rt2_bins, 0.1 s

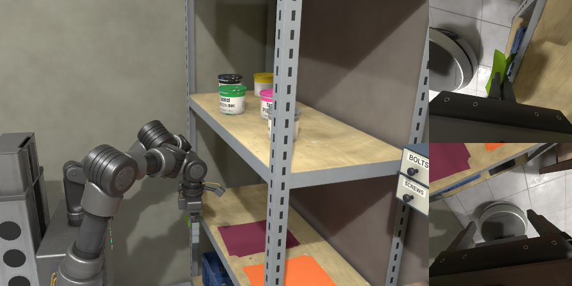R 405 -65 731, 0 0 -100, 0 -100 0, 110. L 442 348 582, -1 -10 -100, 99 12 -2, 4. Camera 289 -1191 1407, 15 93 -33, 99 -16 0

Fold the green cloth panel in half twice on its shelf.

0 128 128 128 128 128 128 0 143 130 129 130 128 128 242
